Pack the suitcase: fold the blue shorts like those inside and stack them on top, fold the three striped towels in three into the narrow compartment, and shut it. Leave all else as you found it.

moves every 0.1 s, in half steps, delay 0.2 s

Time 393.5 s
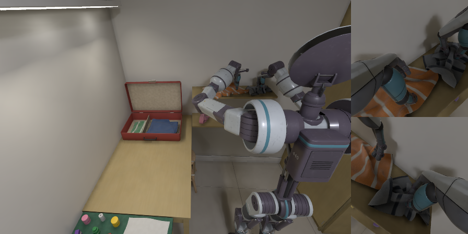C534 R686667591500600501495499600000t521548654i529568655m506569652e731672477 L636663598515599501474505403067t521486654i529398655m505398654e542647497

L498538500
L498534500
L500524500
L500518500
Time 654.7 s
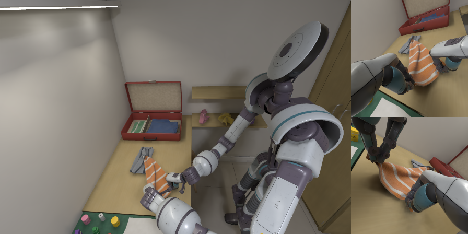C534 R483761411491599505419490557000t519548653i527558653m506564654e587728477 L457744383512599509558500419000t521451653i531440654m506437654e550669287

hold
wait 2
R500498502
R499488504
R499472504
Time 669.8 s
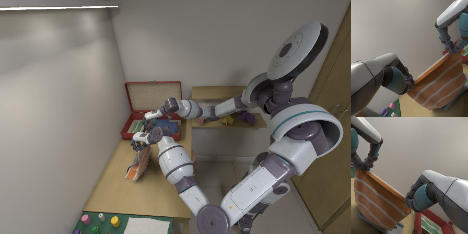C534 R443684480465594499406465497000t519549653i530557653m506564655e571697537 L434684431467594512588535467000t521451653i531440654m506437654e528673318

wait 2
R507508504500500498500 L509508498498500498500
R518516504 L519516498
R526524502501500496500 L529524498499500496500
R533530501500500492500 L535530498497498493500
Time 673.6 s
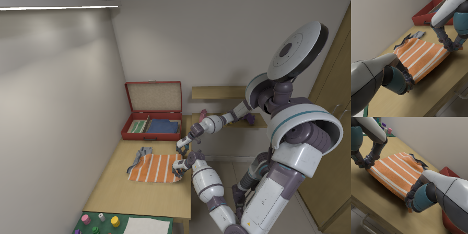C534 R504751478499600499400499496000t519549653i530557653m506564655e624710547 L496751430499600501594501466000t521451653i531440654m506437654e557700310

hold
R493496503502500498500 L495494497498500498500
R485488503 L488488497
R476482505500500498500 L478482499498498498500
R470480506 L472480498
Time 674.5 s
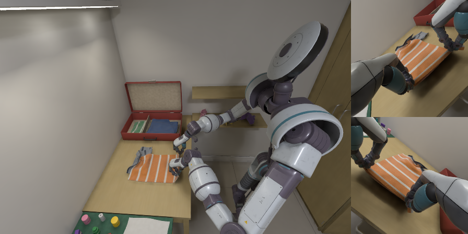C534 R496746479502600500400502494000t519549653i530557653m506564655e614709546 L490746431501600500595499468000t521451653i531440654m506437654e551697313

R456492506500498500500 L457492501e477486511
R454494506501498504500 L457494501500498502500e483490511
R454496506 L457496501501496504500
R456498506499500504500 L457500501
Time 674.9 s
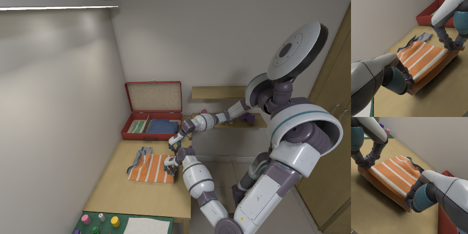C534 R487743480502600500400502493000t519549653i530557653m506564655e606709544 L480743431502600500595498468000t521451653i531440654m506437654e547695316

R456500506 L457502501
R455504508 L456504503500500502500
R456508506 L457510501
R456512506 L457514501
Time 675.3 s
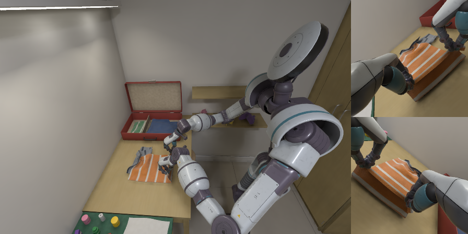C534 R477743480500600499400500492000t519549653i530557653m506564655e599709541 L471743432500600500595500470000t521451653i531440654m506437654e544694319

R457516507502498502500 L459516501500500502500
R459520507501498504500 L461518501501498504500e491498512
R462524506501500506500 L465524500501498506500e496500509
R464526504500500508500 L469528501502498509500e500506510
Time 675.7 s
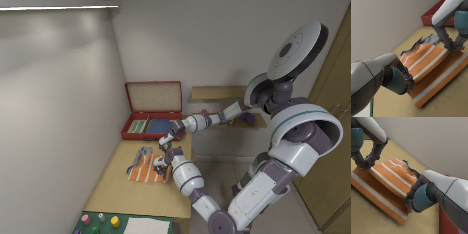C534 R468746481499600500400499491000t519549653i530557653m506564655e594709538 L462746433500600500595501470000t521451653i531440654m506437654e542694323

R472528504500498508500 L473528502502498509500e504510509
R479528503500498508500 L479528501
R483520502 L485520501501500504500
R489516502499500504500 L490516498501500504500
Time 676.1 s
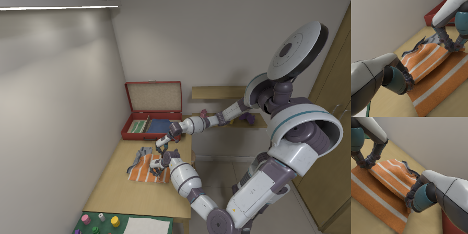C534 R461752482495600499401495490000t519549653i530557653m506564655e592710536 L455751434495600502596506471000t521451653i531440654m506437654e542695325

hold
R500504502 L500504500
hold
hold
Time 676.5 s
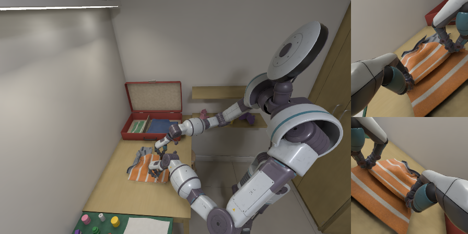C534 R459754482493600499401492490000t519549653i530557653m506564655e592711535 L453754434493600503595508471000t521451653i531440654m506437654e542696326

R498500502501500506500i499486493m501491495 L498502500501498504500t504473489i498516493
R496498499500500510500t504516494i499496497m500498497 L496498499502498509500t503484493i499506497m500501497
R496498499499500512500t503495500i500514502m500512500e513502505 L498498500504500511500t501505499i500488501m500488500
R494498501499500512500t503484500i501521501m500515499 L496498499503500513500t501518500i500476500m500479500
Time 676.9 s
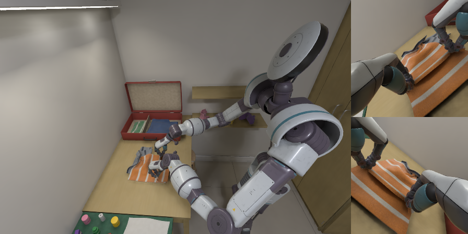C534 R458754482490599499401490490000t519549653i529558653m506564655e594712535 L453754434491600503595510472000t521451653i530440654m506437654e543697325

R494502501499500512500t504481501i501523502m500520500 L494502501503500513500t501519501i500478501m500481500
R494504499499500514500t501483501i501517500m500514500 L491504502503500513500t500517501i499482500m500486500
R490502500499500514500t500492500i500510500m500508500 L489502502503500515500t500507500i499493500m500495500
R485502501499500514500 L487502501505500515500
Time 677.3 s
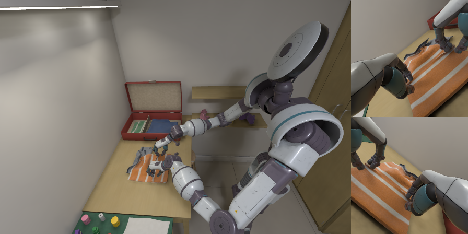C534 R457754482482598498402482490020t522537653i530577654m506579654e596712535 L452754434483598505594518472023t522463653i530420655m506418654e545698324

R484504500499500514500i500502500 L485502503505500513500
R481502502498500516500 L481502502505500513500
R477502501498500516500 L475502503505500513500
R473504502499500514500 L473504502503500513500
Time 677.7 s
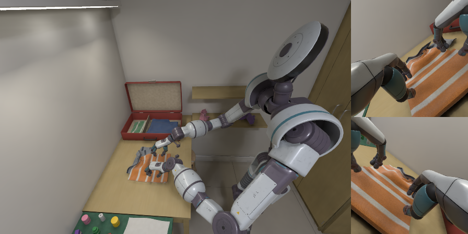C534 R454754482472596498405472490037t522529653i530586654m506587654e599714533 L448754435473596508592528473036t522470653i529413655m506413654e548701325

R469504501 L470504506502500509500e495502513
R467502503 L468504505e484494515
R469502503 L467502503
R470500504 L473502502
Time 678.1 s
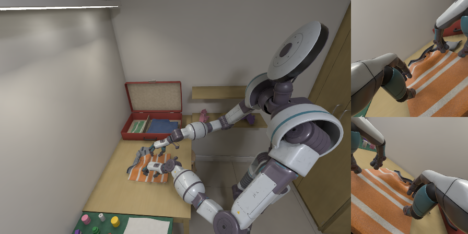C534 R447755482463593497407463491037t522529653i530586654m506587654e598716530 L442755436465593511589537473036t522470653i529413655m506413654e549703327

R475492503 L473490502
R475480503 L475478503
R477470501 L479470503
R481466502 L483468502
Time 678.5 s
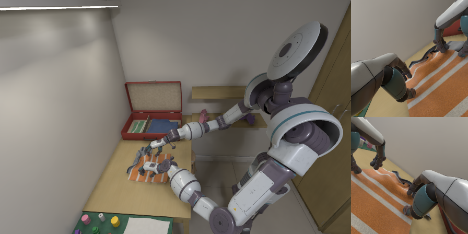C534 R441754483463593497408463491037t522529653i530586654m506587654e592714529 L435754436465593511589537474036t522470653i529413655m506413654e546701330

R489476502 L488476499
L496492499
hold
hold
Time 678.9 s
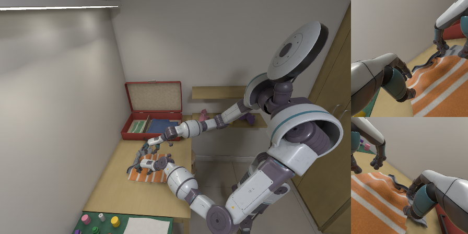C534 R437748483463593497408463491037t522529653i530586654m506587654e588712530 L431748437464593511589537474036t522470653i529413655m506413654e542698330

hold
hold
hold
R500502498
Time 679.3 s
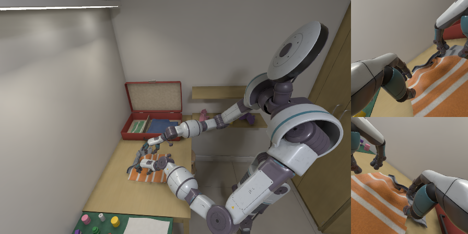C534 R437748483463593497408463491037t522529653i530586654m506587654e588712530 L432748437464593511589537474036t522470653i529413655m506413654e543699330

hold
R500500500
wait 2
R508490502499500494500 L509490498497500493500
R516480503501500486500 L520478494495500487500e483474484
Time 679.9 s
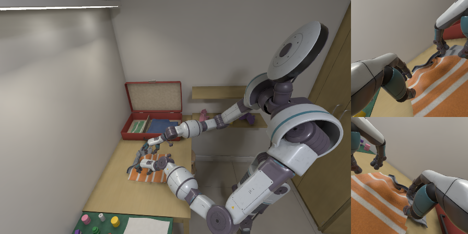C534 R437748483463593497408463491037t522529653i530586654m506587654e588712529 L432748437464593511589537474036t522470653i529413655m506413654e543699330

R526470504502500480500 L531468491494500480500e478466479
R540476503502500474500 L543474489494500474500e480468479
R556486498501500478500 L558488490493500478500e493482478
R565492494502500484500 L567494493495500485500
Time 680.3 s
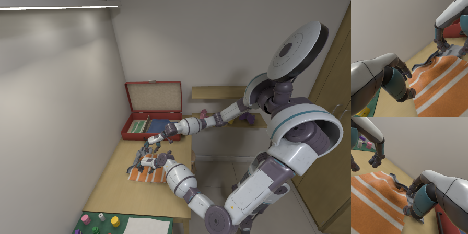C534 R443744484476597498403476490037t522529653i530586654m506587654e586708534 L439743435477597507593524473036t522470653i529413655m506413654e539693326

R573504494500500490500 L576504492496500489500
R576506490499500494500 L577506493497500493500
R574512490501500494500e550504524 L577512495499500496500e527512473
R572518489 L573520496499500496500
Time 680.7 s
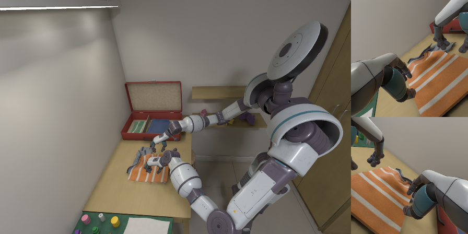C534 R459743482484599498402484490037t522529653i530586654m506587654e595709539 L454743433485599504595516472036t522470653i529413655m506413654e543694321

R564522490501500496500 L564520498
R555520492 L556520498499500496500
R541516493 L541516499
R528512494498500498500 L527512500
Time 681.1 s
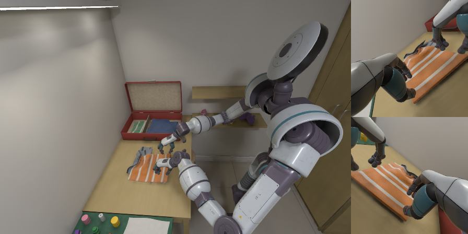C534 R473747480486599499401486490037t522529653i530586654m506587654e605710542 L469747432487599504595514472036t522470653i529413655m506413654e549698316

R515508497 L512506501
R504502501500500498500 L504504501
hold
hold
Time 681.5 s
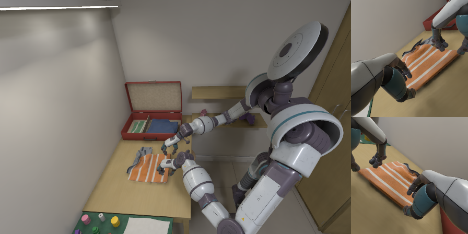C534 R477749480487599499401487491037t522529653i530586654m506587654e608711543 L473749432487599504595513472036t522470653i529413655m506413654e551699316

R498508500 L498506500
R494518501 L496516499
R492530500500500498500 L494530501498500498500e499502506
R490536500 L492536500e498502508
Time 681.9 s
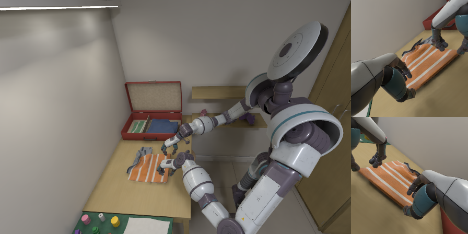C534 R477751480487599499401487491037t522529653i530586654m506587654e608711542 L472750432488599504595513472036t522470653i529413655m506413654e551699316

R492540500500500498500 L494540501e503506507
R498540502 L500542500500500498500
R500528500 L500530500
R500516500 L498514502
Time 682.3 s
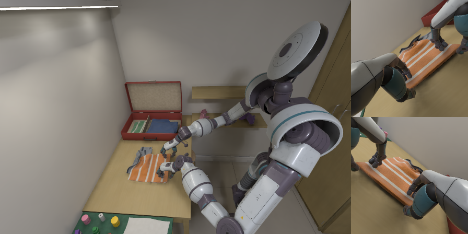C534 R475758480489599499401489491037t522529653i530586654m506587654e607712540 L471758432489599503595511472036t522470653i529413655m506413654e551700318

L500508500
R502506500
Rt500500501m500499501
Li501501500m500500501
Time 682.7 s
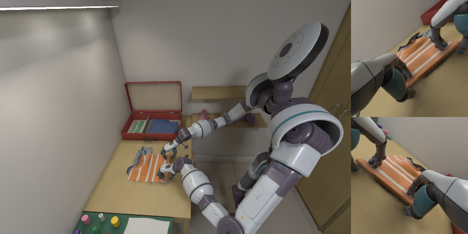C534 R475761480489599499401489491036t522530653i530587654m506587654e608713539 L471761432489599503595511472036t522470653i529413655m506413654e552701318

Ri500499500 Lt500499501i501502500m500501501
R498506500t500503500i500496500m500496500 L498502502500500502500t500496500i500505500m500505500
R496506499500500502500t500505500m500494500 L496502501i500505500m500506500
R494506499499500504500i500496500 L494504501502500502500t500495500i500505500m500506500
R494506501499500506500t500506500i500496500m500494500 L492502500501500504500t500496500i500505500m500505500
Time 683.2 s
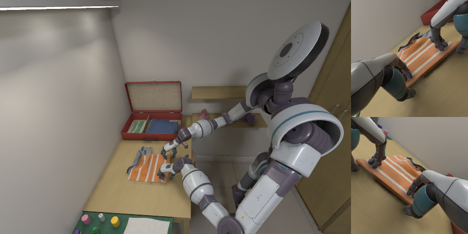C534 R475761480489599499401489490034t521530653i530585654m506585655e608713539 L471761433489599503595512472032t522469653i530416655m506416655e552701318

R494506501501500506500t500505499i500496500m500494499 L494502501501500504500t500497500i500505500m500505500
R494506501501500506500t500505500i500496501m500494500 L493504503501500504500t500496500i500505500m500505500
R494508499499500506500t500505500i500496500m500494500 L493504503501500504500t500496500i500505500m500505500
R494506499499500506500i500495500m500495500 L496504501501500504500t500496500i500505500m500506500
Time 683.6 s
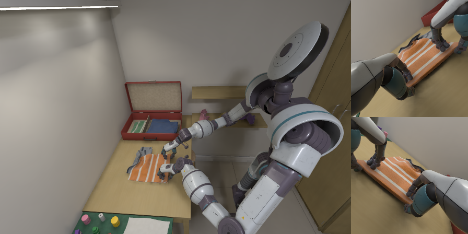C534 R474761480485599499402485490021t521536653i530579655m506577655e609714539 L470761433486599504595515472021t522464653i530423655m506423655e553702319

R494508501t500505500i500494500m500494500 L496504501t500496500i500505500m500506500
R492508500t500506500i500495500m500494500 L494506501t500495500i500506500m500506500
R490510500t500506500i500494500m500494500 L491506502i500506500m500506500
Rt500507500i500493500m500493499 L493506503t499495500i500506500m500506500
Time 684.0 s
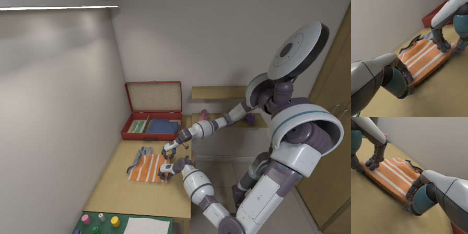C534 R473761479483599498402483490012t521540654i530573655m506571655e609714538 L469761433484599505595517472010t522460653i530429655m506429655e553702319

R494510501t500507499i500494500m500493499 Lt499494499i500507499m500507499
Rt500508499i500493499m500493499 Lt499497499i500507499m500507499
Rt500506499i500492499m500498499 Lt500492498i500505498m500504498
Rt500513496i500491497m500495497 Lt501481495i499511496m500507496
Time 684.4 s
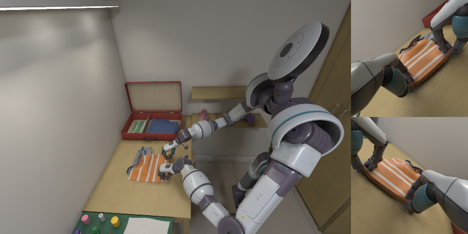C534 R472761479483598498402483490003t522543654i530567656m506566656e608714538 L468761433484599505594517472005t522460654i530434655m506433656e553702319

Rt502524492i499485494m501491496 L498508500500500500500t502471490i499516493m501510494
Rt503532487i499480491m501488494 Lt502469488i499518492m501511494
hold
Rt502530488
